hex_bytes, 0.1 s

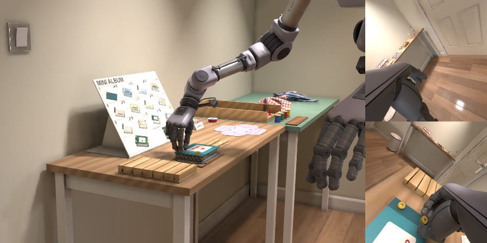R 3 388 1556, -4 100 -3, -49 -4 -87, 22, tips 14 28 124, 22 65 125, 5 65 125, -11 40 66, -27 38 59. L 241 200 665, 0 100 0, 88 0 48, 96, tips 15 12 123, 26 -105 124, 5 -106 125, -16 -106 122, -40 -102 103. Base. Camera 439, 0 19 98, 100 -1 0

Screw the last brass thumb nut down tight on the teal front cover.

8008027F97FF81C54DC8E80B8128017FA7F3800800800800800800800800800800800800800800800800000800800800800800800800800800800800800800800800800800800
